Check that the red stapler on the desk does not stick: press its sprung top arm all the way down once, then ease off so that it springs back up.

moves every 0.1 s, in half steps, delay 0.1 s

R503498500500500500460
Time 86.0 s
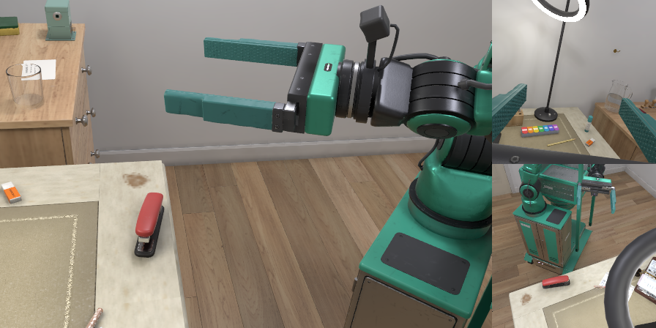C534 R491562384403507522522492597128e615508418

R500512510499498496460
R495532528495496488460
R493554548492494481500
R493576558490492472460
R496586561489490468460
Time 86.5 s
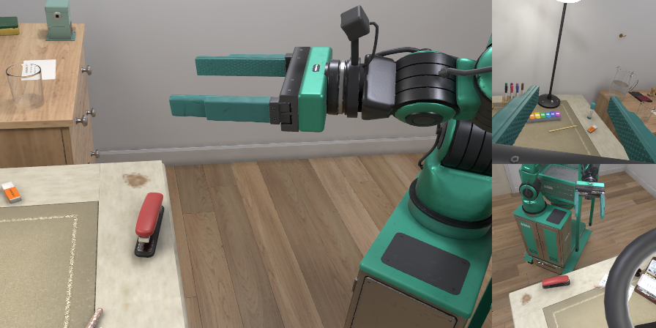C534 R489571391403518518518494598088e615506425

R497592559489490468460
R499594555489490468460
R499598552489490468460
R500596550489490468460
R499598545489490468487
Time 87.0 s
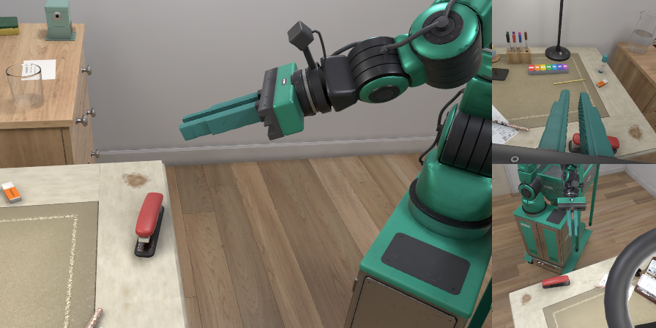C534 R487600409413549505507501600000e616503444

R496598545488490466500
R493598542489490468500
R489598537487490469500
R484600534487490469500e418520454
R482586528490490472500e410524450
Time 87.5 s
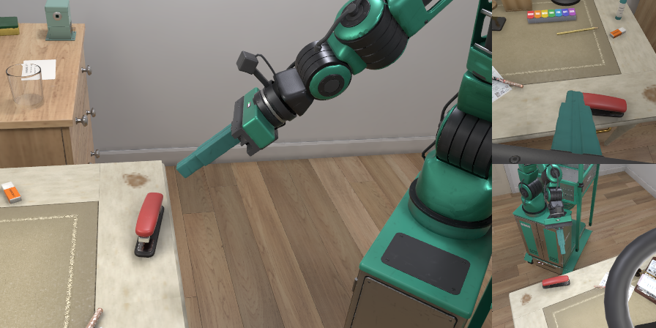C534 R485625419429570493501510599000e610503444

R483566517492492478500
R489536509494496487500
R497514503
hold
hold
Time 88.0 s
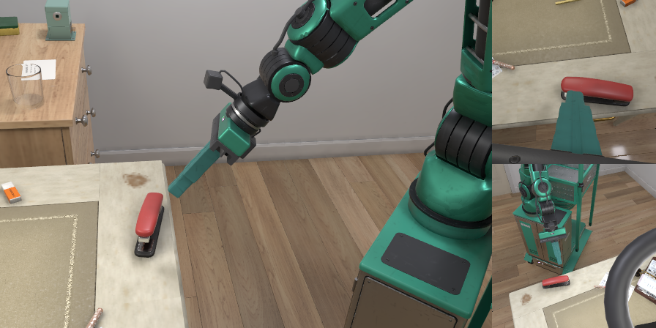C534 R481637423439578486498515599000e598507437

hold
hold
R502498496
R503496495
R503496495
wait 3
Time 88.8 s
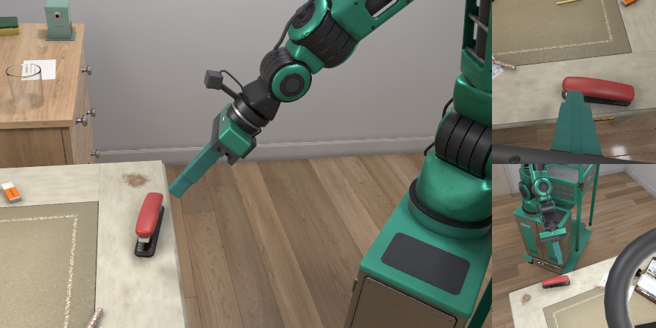C534 R481637422439578486498515599000e598507437

R481506493
R457516486
R445530483
R443538485500500500500
R457544489
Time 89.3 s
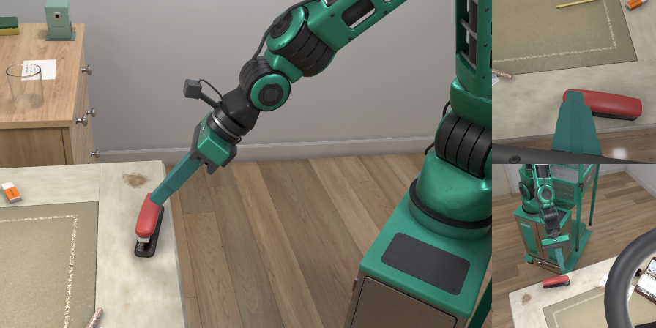C534 R472642420440579487498515599000e590510432

R478540492
R495530497
R500524497
R502520496
R502518493
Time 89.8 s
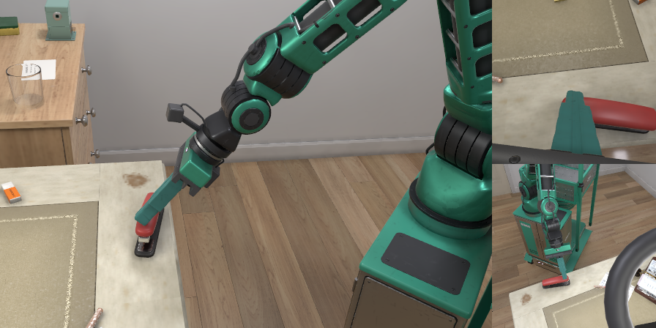C534 R467652419440579486498515599000e579516425

R503516495
R503516495
R503516497e466524484
R503514497
R503508500
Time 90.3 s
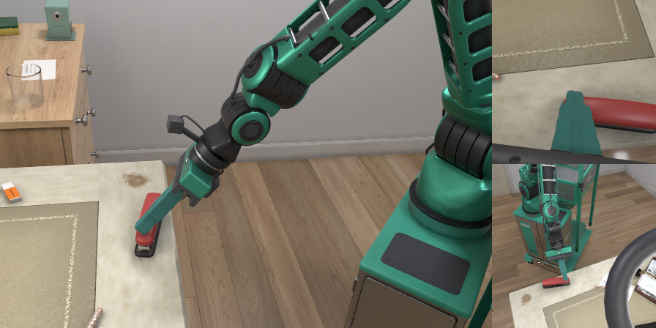C534 R467656418439578486498515599000e576519422

hold
hold
R503498500
R503488500
R503478503
R502474506
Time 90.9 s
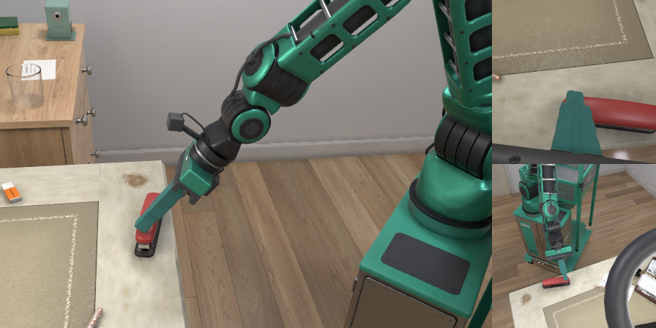C534 R467654418439578486498515599000e577518423

R503468503
R504460502500500500540
R511446501500500500540
R523436502500500500540
R541434505500500500540
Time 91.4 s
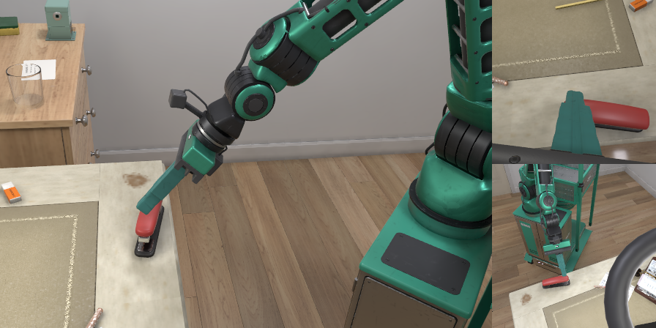C534 R469643419440578486498515599006e584514428

R557434510500500500540
R567442512500500500540
R573450513502500499540
R563462510502500499540
R549474509500500500526
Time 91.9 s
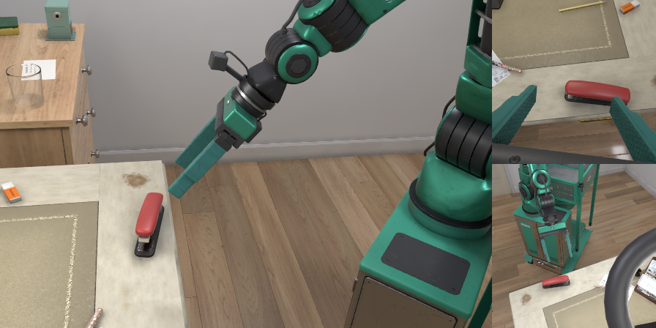C534 R486627423440578486498515599120e608503446

R527488504
hold
hold
R503498497
hold
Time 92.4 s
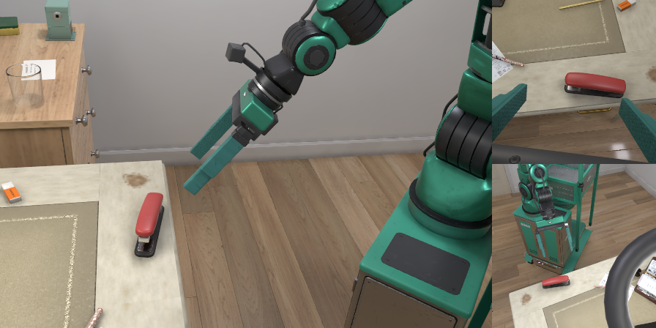C534 R489626424440578486498516599128e611503449

hold
hold
hold
hold
hold
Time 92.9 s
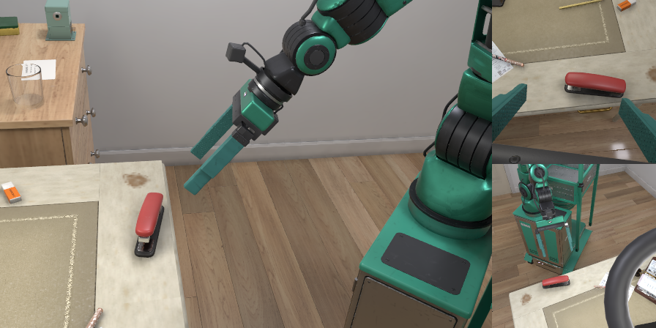C534 R489626424440578486498516599128e612503449

done
